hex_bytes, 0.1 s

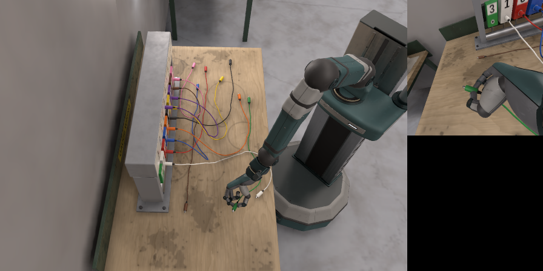R 122 1250 478, -3 60 -80, -87 38 32, 2, tips 18 34 106, 18 58 108, 7 45 63. Base. Camera 1340, 0 84 54, 100 0 0

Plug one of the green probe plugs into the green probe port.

83E88179A7D685B8C8FFF800800800800800800800800800800800800
